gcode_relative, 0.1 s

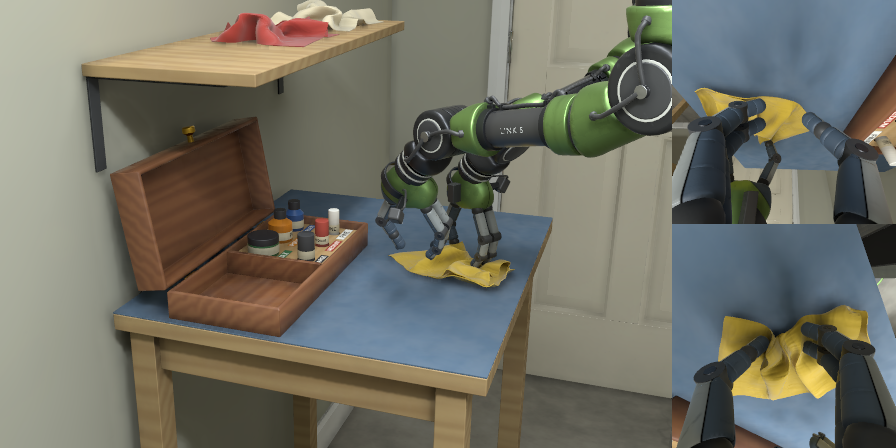R 305 -114 19, -3 2 -100, -82 58 4, 35, tips 0 -25 146, 12 27 149, -12 27 149. L 375 -4 69, -5 -34 -94, 99 -14 0, 40, tips 0 29 146, 12 -28 147, -12 -28 146. Base. Camera 92 1270 559, 30 -90 -33, -95 -31 0

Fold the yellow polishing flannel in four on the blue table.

T1 G91 G1 X-0.5 Y0.4 Z0.4 A0.0 B0.0 C0.0 S112.9
T1 M100 (thumb) 0.0 -6.9 -1.6
T1 M100 (index) 0.0 8.3 -2.2
T1 M100 (middle) 0.0 7.4 -1.8
T2 G91 G1 X-0.4 Y0.2 Z0.2
